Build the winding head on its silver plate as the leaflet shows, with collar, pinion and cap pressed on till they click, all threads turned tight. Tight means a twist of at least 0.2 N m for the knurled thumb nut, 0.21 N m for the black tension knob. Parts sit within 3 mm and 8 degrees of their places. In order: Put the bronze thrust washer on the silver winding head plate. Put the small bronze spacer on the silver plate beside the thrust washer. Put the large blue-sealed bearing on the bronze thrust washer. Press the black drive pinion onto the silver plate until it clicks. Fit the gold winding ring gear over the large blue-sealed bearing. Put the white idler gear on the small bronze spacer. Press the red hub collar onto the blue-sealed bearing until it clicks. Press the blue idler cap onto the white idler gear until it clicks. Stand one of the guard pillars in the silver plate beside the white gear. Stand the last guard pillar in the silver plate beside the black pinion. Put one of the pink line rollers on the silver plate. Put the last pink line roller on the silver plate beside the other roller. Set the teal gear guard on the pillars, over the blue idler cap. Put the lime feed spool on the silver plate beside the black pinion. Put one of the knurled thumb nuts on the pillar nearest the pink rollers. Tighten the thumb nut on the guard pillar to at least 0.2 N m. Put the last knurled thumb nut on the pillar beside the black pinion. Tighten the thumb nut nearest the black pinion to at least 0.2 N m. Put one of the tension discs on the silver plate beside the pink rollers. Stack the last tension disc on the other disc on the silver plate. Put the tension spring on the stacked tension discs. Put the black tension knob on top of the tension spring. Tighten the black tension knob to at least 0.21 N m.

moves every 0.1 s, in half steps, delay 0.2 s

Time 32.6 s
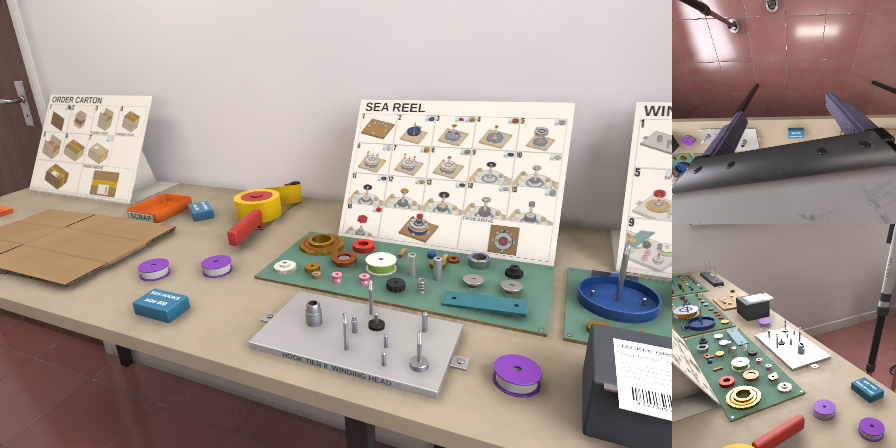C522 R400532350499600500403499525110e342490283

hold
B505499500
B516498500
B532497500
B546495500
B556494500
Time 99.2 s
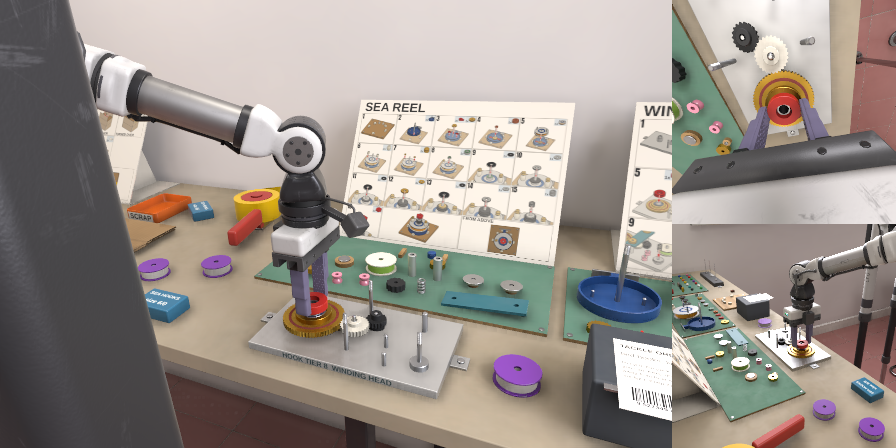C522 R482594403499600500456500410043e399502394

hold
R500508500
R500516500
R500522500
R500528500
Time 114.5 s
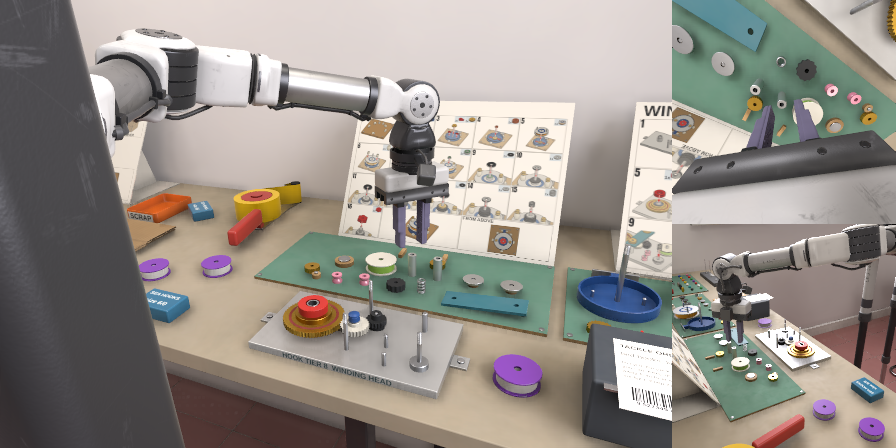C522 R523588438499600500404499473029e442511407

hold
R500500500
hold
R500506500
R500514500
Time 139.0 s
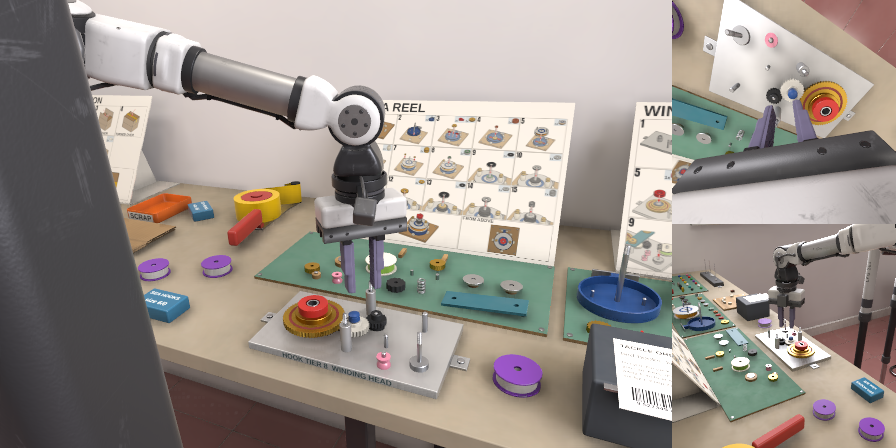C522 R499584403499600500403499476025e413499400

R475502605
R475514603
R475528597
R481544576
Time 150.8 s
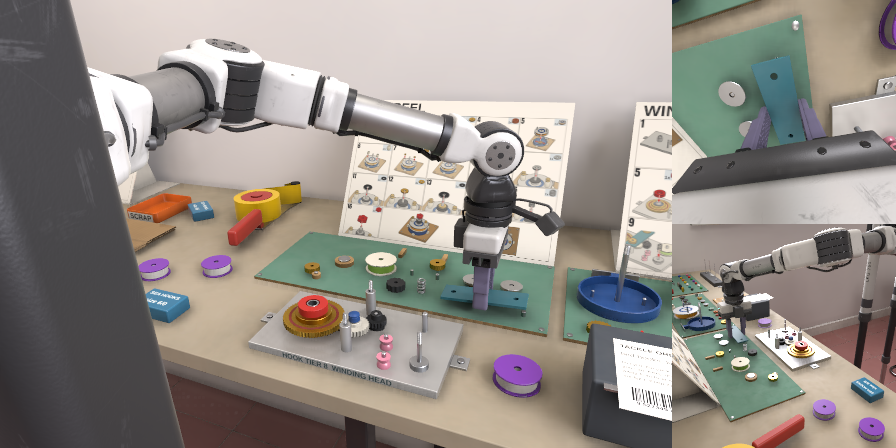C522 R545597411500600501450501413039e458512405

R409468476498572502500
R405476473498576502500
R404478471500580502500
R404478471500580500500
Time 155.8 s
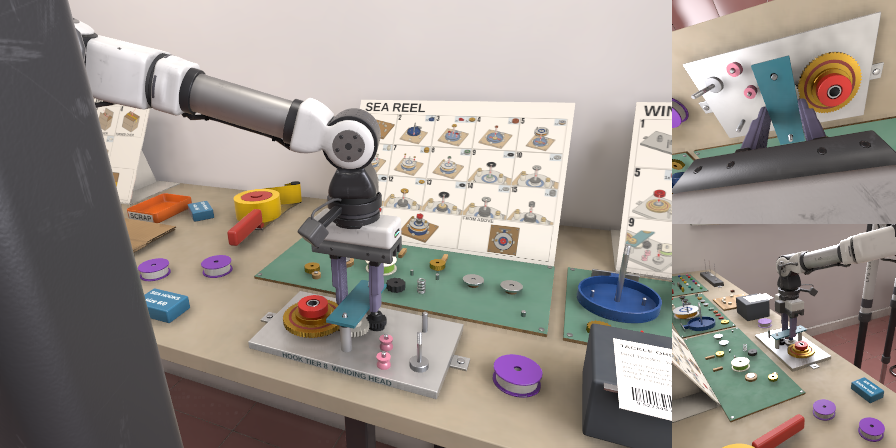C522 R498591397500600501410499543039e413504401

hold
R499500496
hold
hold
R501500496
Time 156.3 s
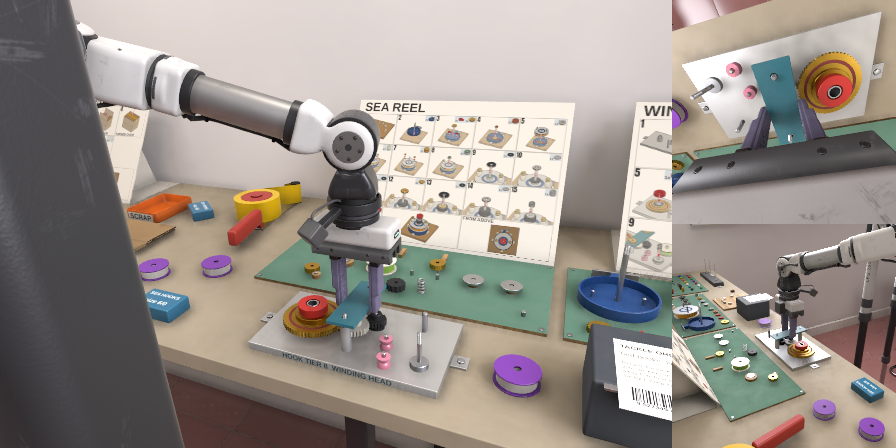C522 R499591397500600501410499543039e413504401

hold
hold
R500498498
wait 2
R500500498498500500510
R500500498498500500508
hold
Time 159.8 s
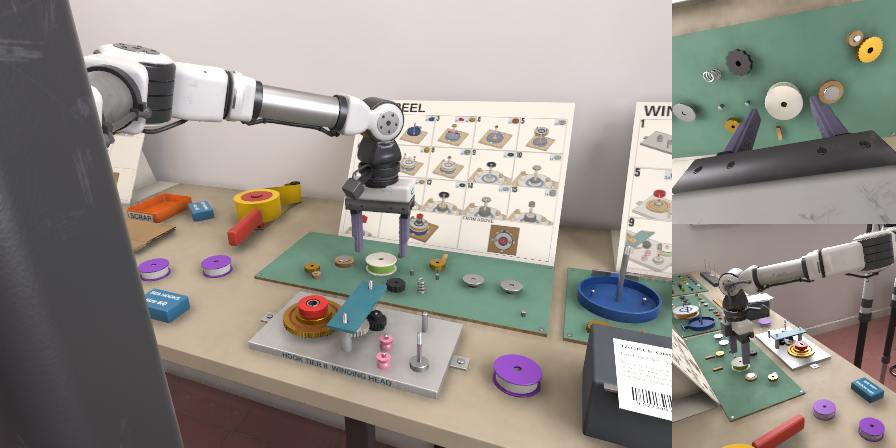C522 R511594446500600500407499536070e433514406

R500528500
R500536500
R500532500
R500524500
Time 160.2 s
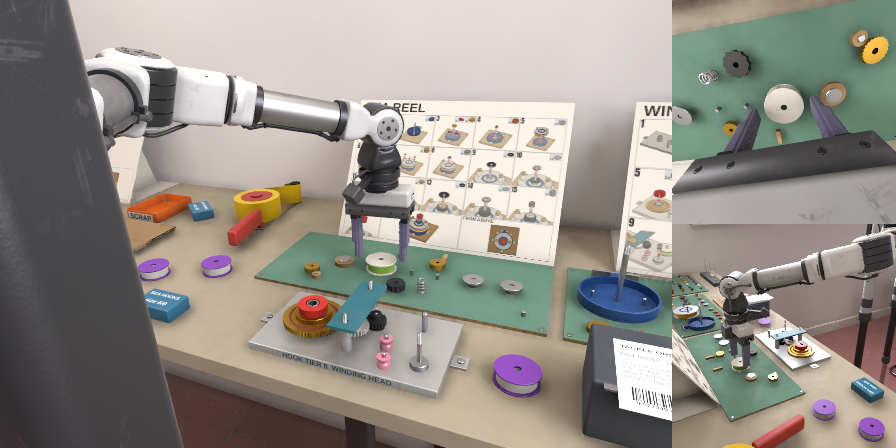C522 R511598446499600500407499536070e434517406

R500512500
hold
hold
R500498500500500500460
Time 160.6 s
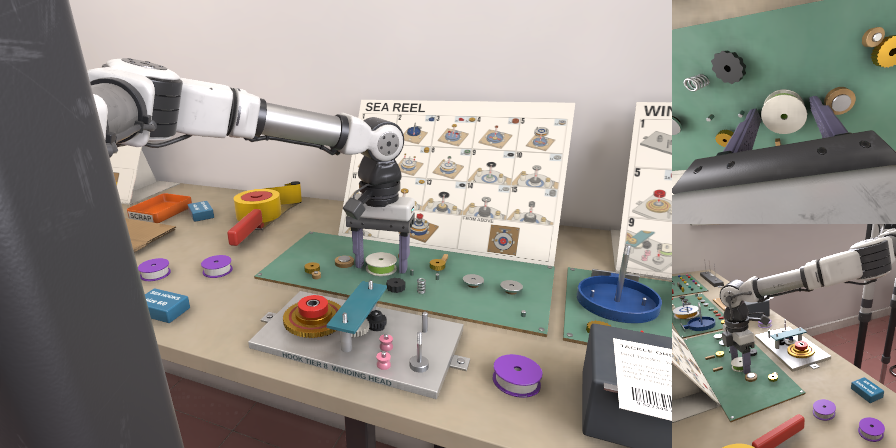C522 R511603446500600500407500536070e434518406

R500500500500500500460
R500500500500500500460
hold
R500500500500500500460
R500500500500500500490
R500500500500500500490
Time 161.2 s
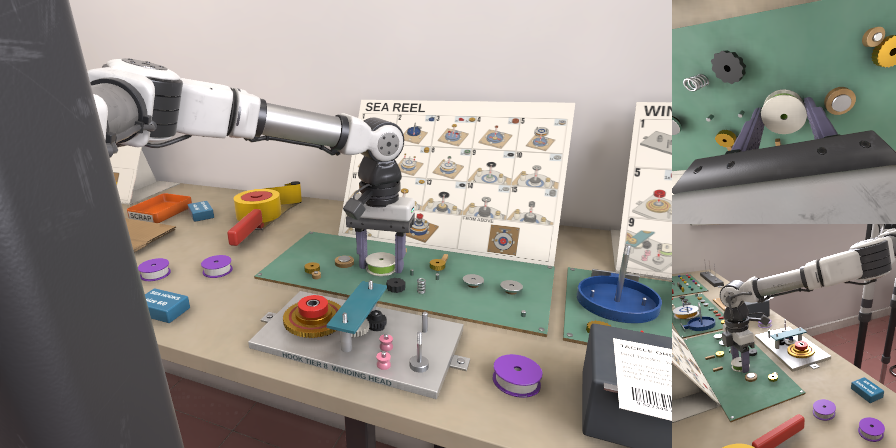C522 R511603446500600500407499536055e434518406

R500500500500500500490
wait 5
R500486500
R501472496
R505456473
R511452443
R519456416
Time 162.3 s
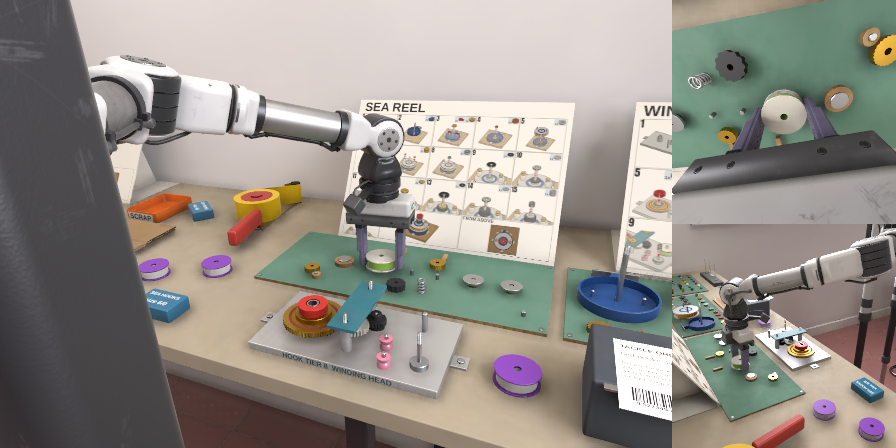C522 R511598444500600500407500536055e433515406

R523468396
R522474388
R523476386
R525478385
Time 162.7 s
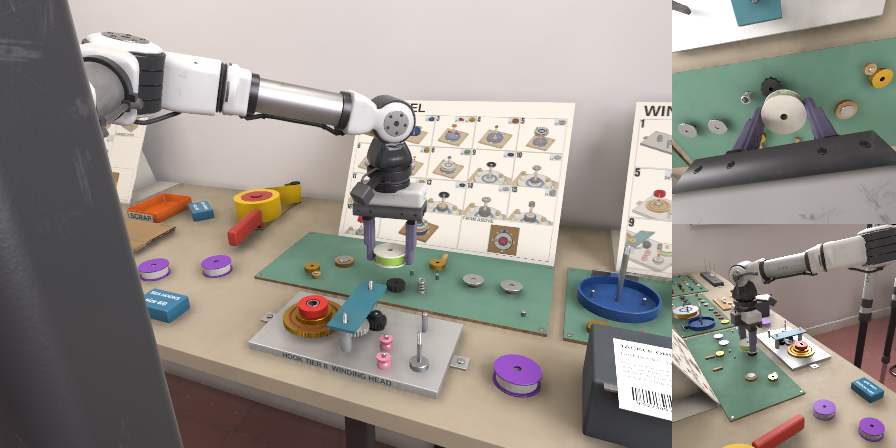C522 R515591427500600501407499536055e430509406

R525482387
R521496396
R517514414
R512528447
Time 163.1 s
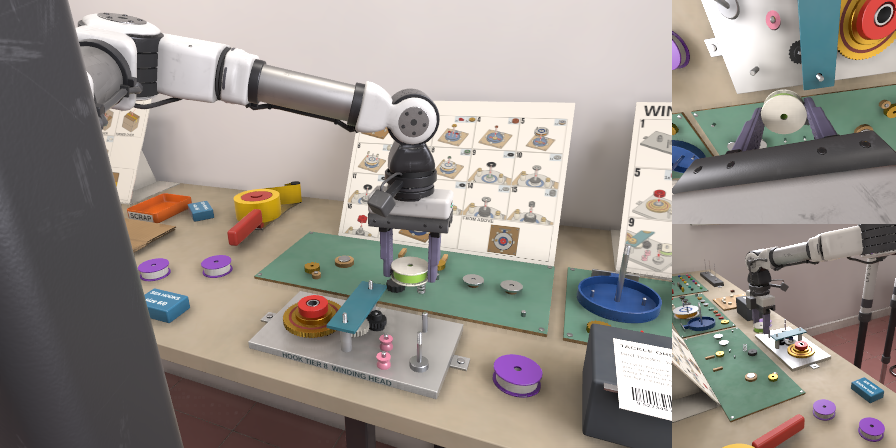C522 R519587404500600501407499536055e433505405

R506530479
R501520494
hold
hold
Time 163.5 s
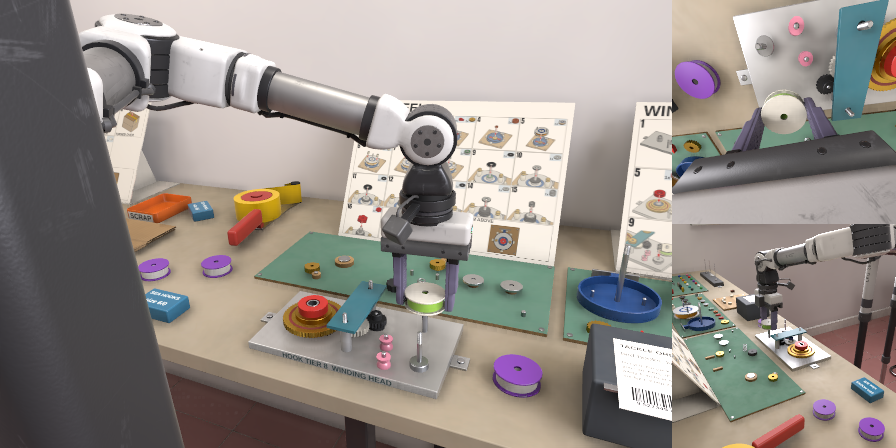C522 R521592395500600500407500536055e436507406

hold
R500500502
R500502502
R500506502
R500510500
R500512500
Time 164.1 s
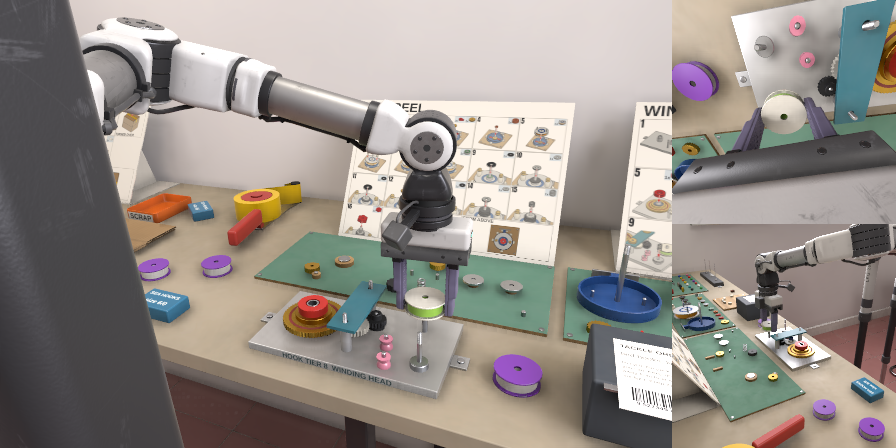C522 R521593395500600500407500536055e436507406

R500512498
R500512498
R500512500
R500512500
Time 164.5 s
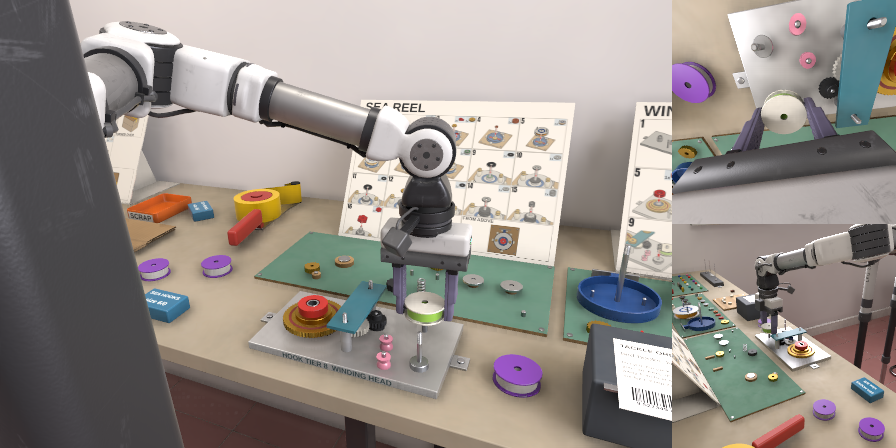C522 R521595395500600500407500536055e437509406

R500512500
R500512500
R500512500
R500512500
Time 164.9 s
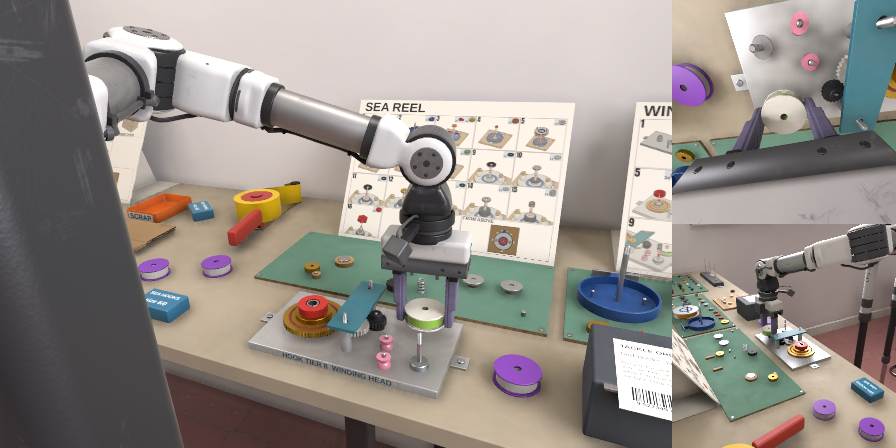C522 R521597395500600500407500536055e437510406

R500512500
R500512500
R500510500
R500508500
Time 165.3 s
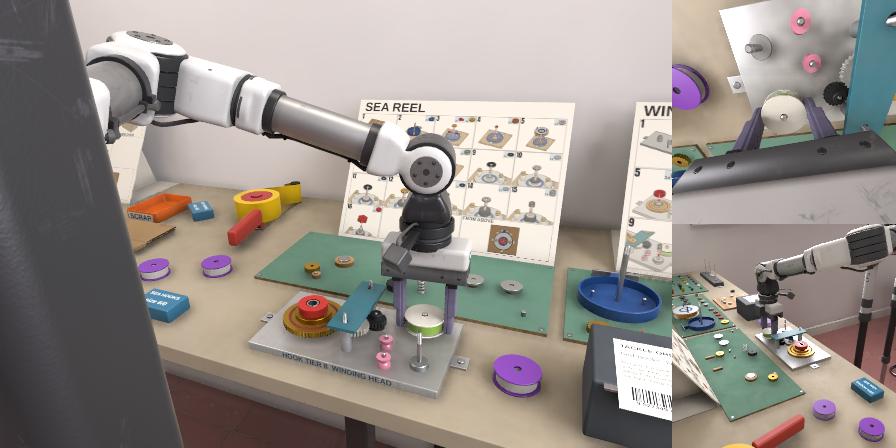C522 R521600395500600500407500536055e437511406

hold
hold
R500500500500500500510
R500500500500500500508
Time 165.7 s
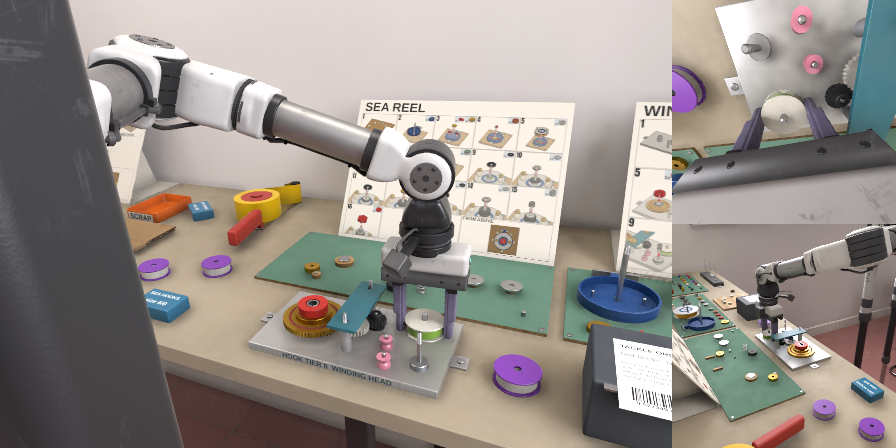C522 R521601395500600500407500536055e438512406

hold
hold
hold
hold
hold
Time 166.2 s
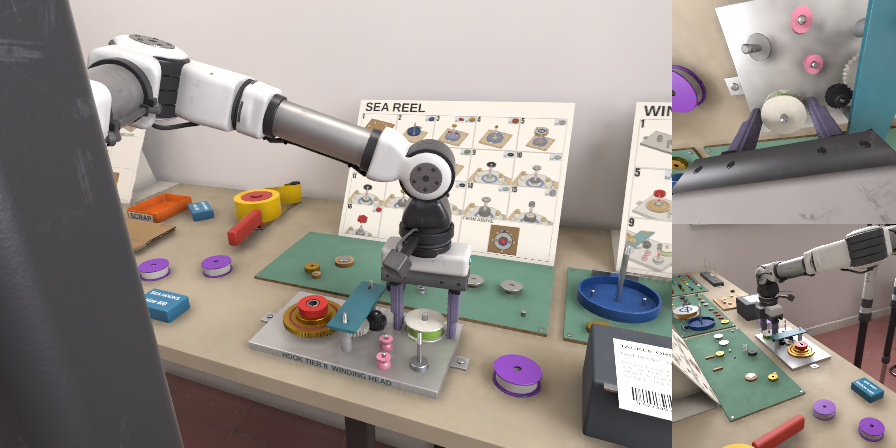C522 R521601395500600500407500536063e438512406

hold
R500488500
R500470500
R500442502
R497420505500498500500
R481416525500494500500
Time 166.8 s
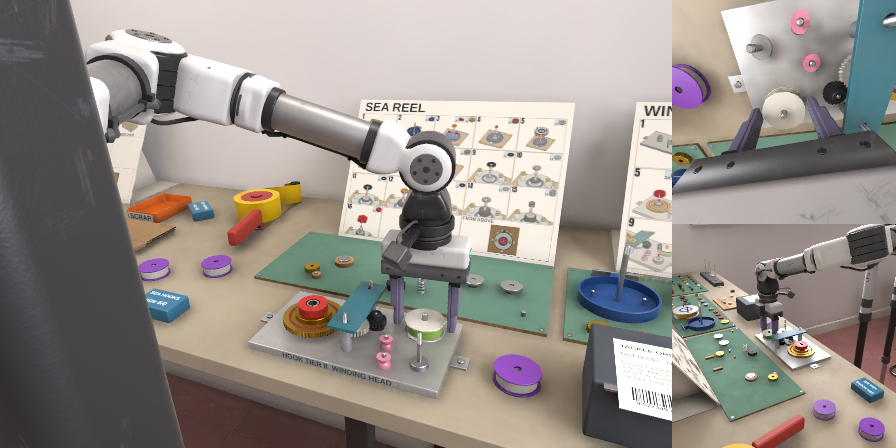C522 R521595395500600500407500536063e437509406

R460430547500490500500
R441464572500484502500
R432494584500482502477
R427516590500482500500
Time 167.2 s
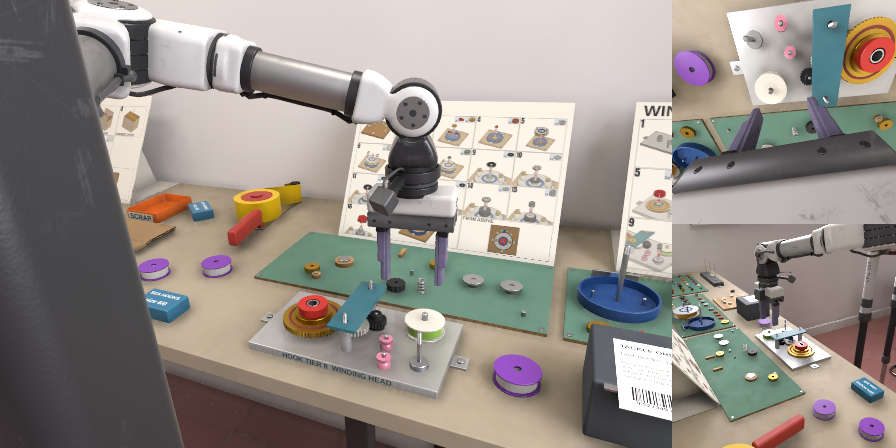C522 R514582403500600500405500530063e427501404

R427524590500480500500
R425528589500478500500
R427528590500478500500
R427528590500480500500
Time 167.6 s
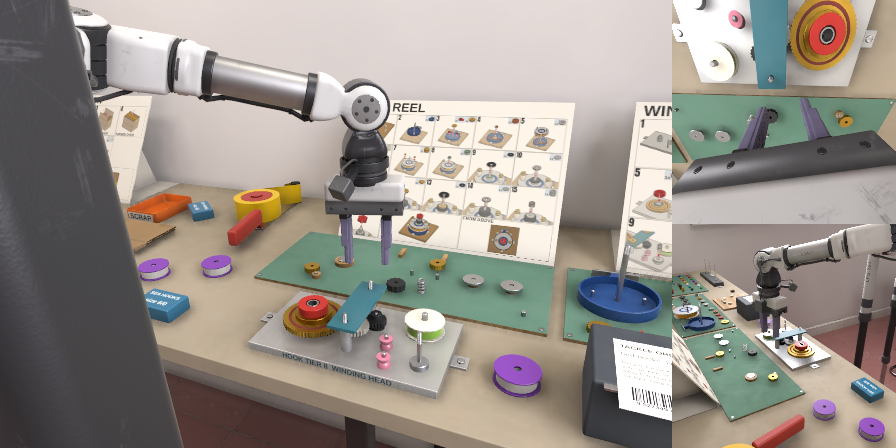C522 R499586421499600500401500516040e415503401

R430528588500480500500
R433528581502480500500
R441528570502482500500
R462526548502486500500
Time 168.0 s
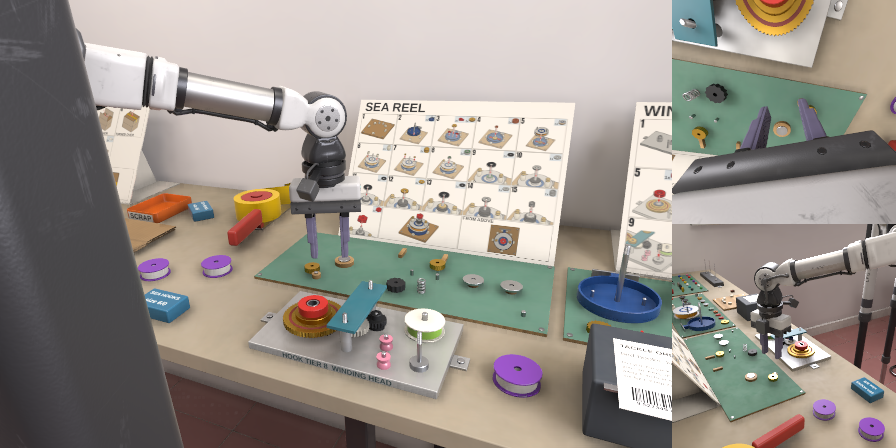C522 R483592441500600500400500500040e408508400

R481526523500490500500
R495516507500494500500
hold
hold
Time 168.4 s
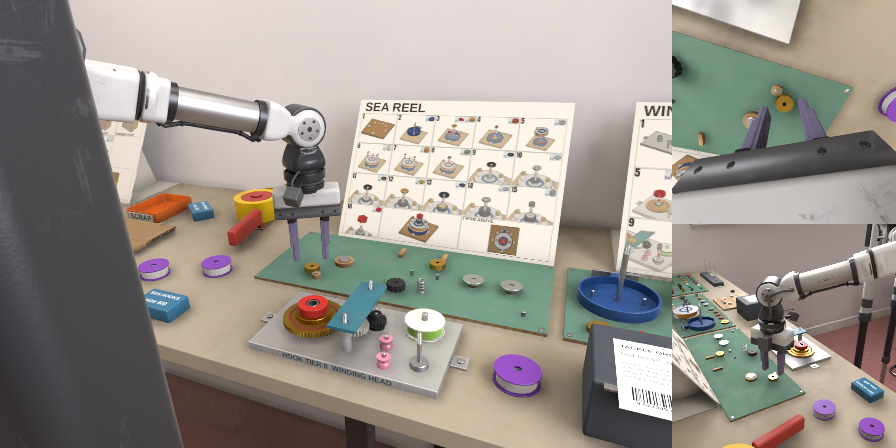C522 R480596446500600499400500494040e407511399

hold
R502506500
R500512500
R500520500
R500524500
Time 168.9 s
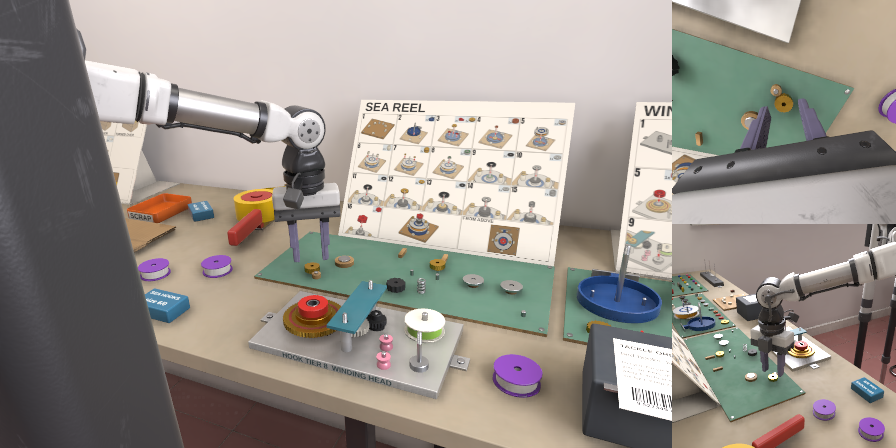C522 R480597446500600500400500493040e408511400

R502524498
R500516498
R500508500
hold
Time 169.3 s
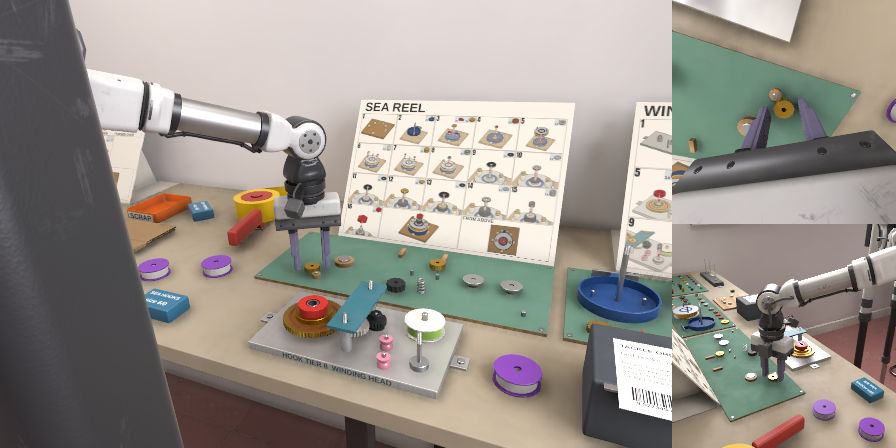C522 R480602445500600500400500494040e408514400

hold
R500500500500500500460
hold
hold
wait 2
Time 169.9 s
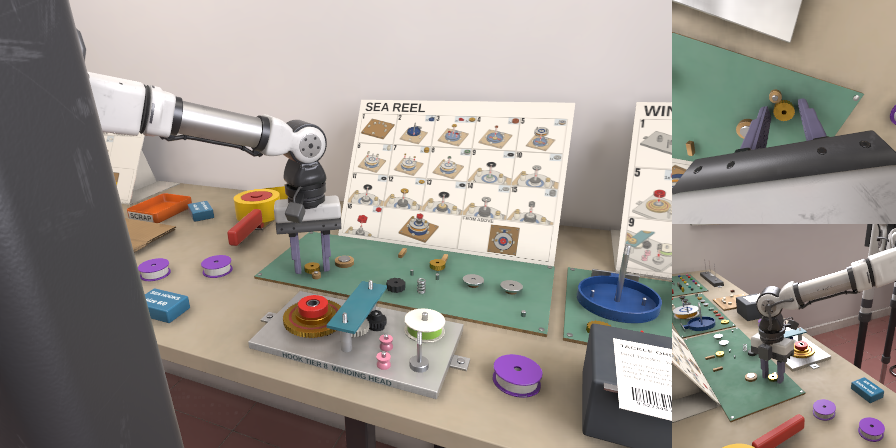C522 R480602446500600500400500493040e408514400

hold
hold
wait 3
R500488500
R501474496500498500500
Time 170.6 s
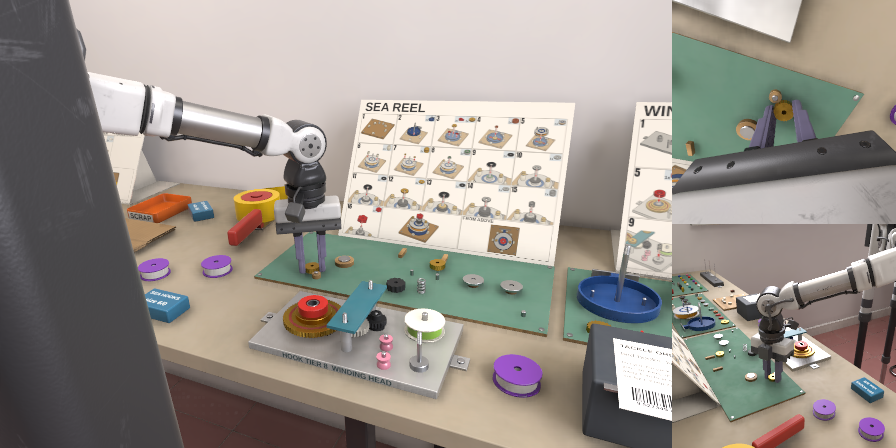C522 R480602446500600500400500493024e408514400

R504460478500488500500
R511454453500474502500
R519460424500462502500
R523468405500452500500
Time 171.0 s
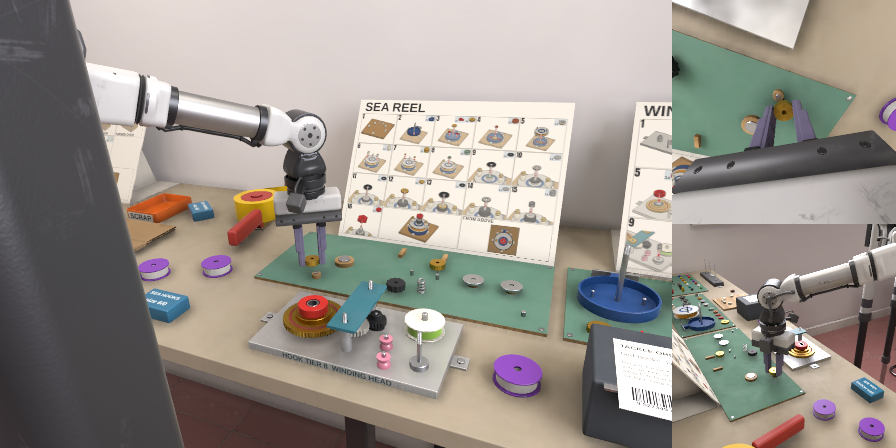C522 R481595441499600500401499485024e406509399

R523474394500446500500
R526474391498442500500
R526476391498440500500
R526476391498438500500
